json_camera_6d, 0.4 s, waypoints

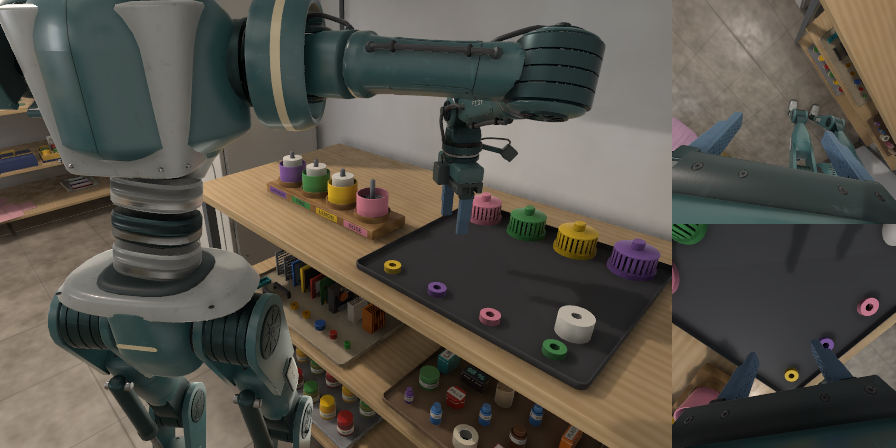R 229 -12 866, 2 89 45, 12 45 -89, 72. L -504 -212 986, 2 89 45, 99 5 -16, 110. Base. Camera 502, -2 -89 -45
{"right": {"position": [0.229, -0.012, 0.866], "rotation": [0.992, -0.076, 0.098, 0.122, 0.446, -0.887], "gripper": 0.072}, "left": {"position": [-0.504, -0.212, 0.986], "rotation": [0.166, -0.448, 0.879, 0.986, 0.055, -0.158], "gripper": 0.110}, "base": [0.000, 0.000, 0.000]}

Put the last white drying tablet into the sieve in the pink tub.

{"right": {"position": [0.318, 0.059, 0.771], "rotation": [0.992, -0.078, 0.098, 0.122, 0.444, -0.888], "gripper": 0.072}, "left": {"position": [-0.504, -0.212, 0.986], "rotation": [0.166, -0.448, 0.878, 0.986, 0.056, -0.158], "gripper": 0.110}, "base": [0.000, 0.000, 0.000]}
